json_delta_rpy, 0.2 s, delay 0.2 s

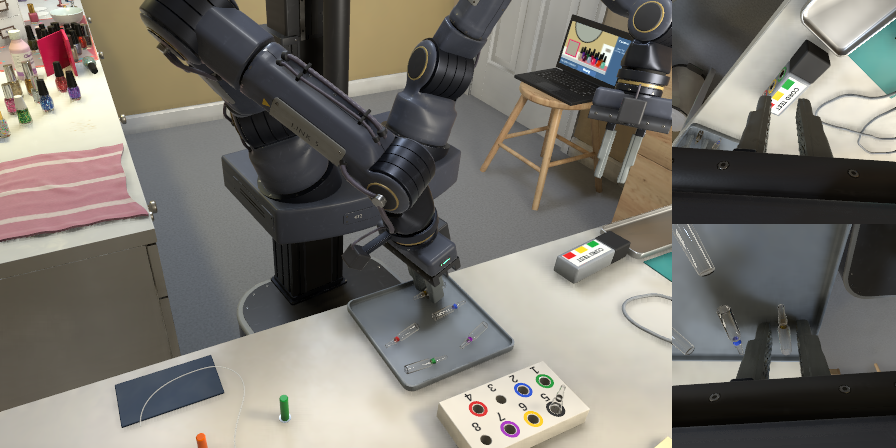R 466 -157 19, -1 34 -94, -100 -3 0, 22. L 505 165 132, 16 -31 -94, 88 47 0, 22. Camera 911 -607 558, -69 45 -57, 54 84 1

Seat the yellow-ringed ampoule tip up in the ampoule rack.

{"right": {"position": {"x": 0.1, "y": -0.5, "z": 0.1}, "grip": 0.13}, "left": {"position": {"x": 0.0, "y": -0.1, "z": 0.0}}}
